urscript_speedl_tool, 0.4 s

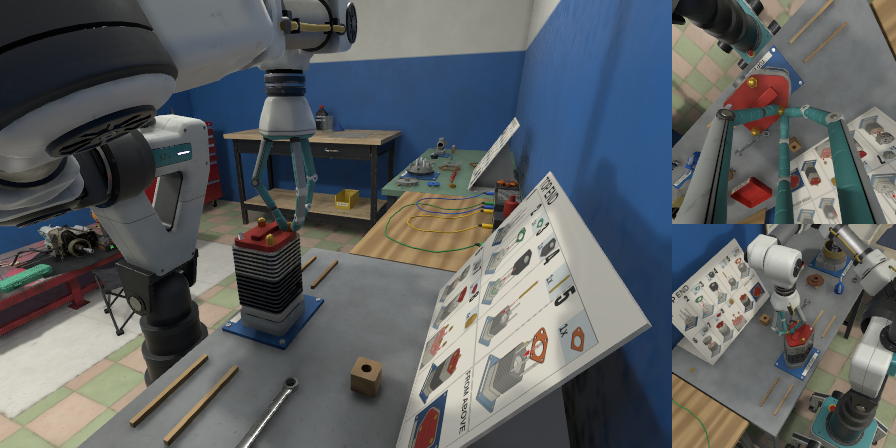R -75 207 536, -1 100 -1, 99 1 -10, 3, tips 0 -14 201, 4 4 198, -3 3 198. Camera 392, -1 36 93, 100 2 0

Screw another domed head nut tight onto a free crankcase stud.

speedl(in_tool([0.001, 0.002, 0.002, 0.01, -0.01, 0.05]), a=5)
rq_move(255)
set_thumb([0.000, 0.006, -0.003])
set_index([-0.005, -0.002, -0.002])
set_middle([0.006, -0.004, -0.003])
